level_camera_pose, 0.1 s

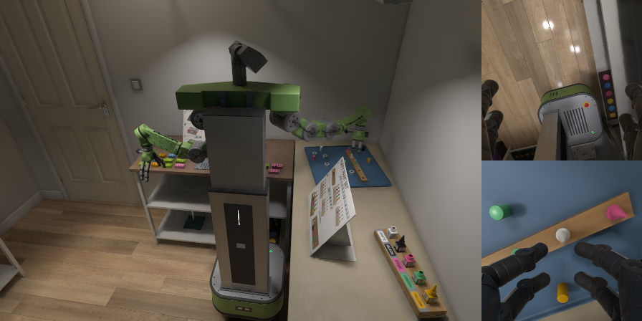R 679 985 1609, 0 100 0, 41 0 91, 26, tips 18 -21 146, 18 21 146, -18 21 147, -18 -21 146. L -554 940 1399, 0 100 0, 46 0 89, 126, tips 18 74 147, 18 -74 147, -18 -74 147, -18 74 147. Base. Camera 1061, -3 54 84, 100 5 0
R670746652500600500541500591026t500500500i500500500m500500500r500500500 L362735600500600500546500589126t500500500i500500500m500500500r500500500 B500500500

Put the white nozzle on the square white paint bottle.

R670746652501600500541500591026
